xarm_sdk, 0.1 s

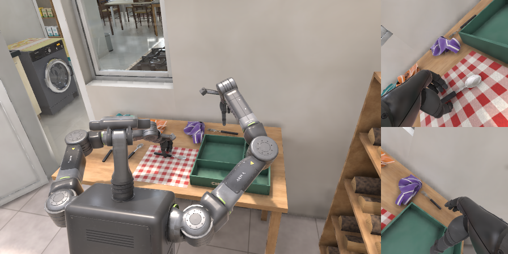R 701 -250 971, 0 0 -100, 100 0 0, 96, tips 15 -12 123, 21 106 124, 4 106 125, -13 107 122, -28 104 102. L 633 40 783, 0 0 -100, -99 14 0, 34, tips 15 -22 125, 21 -71 125, 4 -71 125, -13 -72 121, -28 -74 109. Base. Camera -382 -347 1605, 82 21 -53, 20 -98 -6
right.set_servo_cartesian([701.2, -250.0, 970.9, -180.0, 0.1, 89.9])
right.set_gripper_position(850)
right.move_thumb(15.0, -12.1, 123.1)
right.move_index(21.1, 105.7, 124.2)
right.move_middle(4.0, 106.4, 125.3)
right.move_ring(-12.5, 106.8, 121.6)
right.move_little(-28.1, 104.4, 102.2)
left.set_servo_cartesian([633.0, 40.1, 782.7, 179.9, 0.0, -98.2])
left.set_gripper_position(303)
left.move_thumb(14.8, -22.0, 124.6)
left.move_index(21.0, -71.4, 125.3)
left.move_middle(3.7, -71.2, 124.8)
left.move_ring(-12.6, -72.1, 121.4)
left.move_little(-27.7, -73.9, 109.2)
base.move(0.0, 0.0, 0.0)

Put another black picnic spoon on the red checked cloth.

right.set_servo_cartesian([701.1, -250.1, 971.0, -180.0, 0.1, 89.9])
right.move_thumb(14.9, -12.0, 123.1)
right.move_index(21.1, 105.6, 124.2)
right.move_middle(3.9, 106.3, 125.3)
right.move_ring(-12.6, 106.7, 121.6)
right.move_little(-28.2, 104.3, 102.2)
left.set_servo_cartesian([632.8, 41.9, 792.9, 179.9, 0.0, -98.1])
left.set_gripper_position(300)
left.move_thumb(14.9, -21.9, 124.0)
left.move_index(21.0, -72.1, 125.1)
left.move_middle(3.7, -70.6, 124.8)
left.move_ring(-12.6, -71.5, 121.3)
left.move_little(-27.6, -74.2, 109.2)
